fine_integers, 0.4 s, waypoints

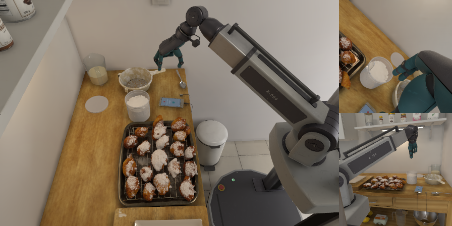R 557 -333 307, -5 -3 -100, 100 4 -5, 69, tips 15 6 122, 24 91 123, 6 89 123, -9 32 78, -19 32 71. Camera 601 432 897, -4 -65 -76, -100 5 1
55711,-33272,30733,-21661,-22537,958,6933,1516,559,12211,2383,9056,12259,602,8929,12298,-902,3182,7837,-1873,3250,7087

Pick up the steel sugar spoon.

54817,-42637,25508,-20759,-22993,2211,4186,1520,1708,12214,2381,7340,12309,600,7128,12305,-915,3172,7784,-1778,3246,7078
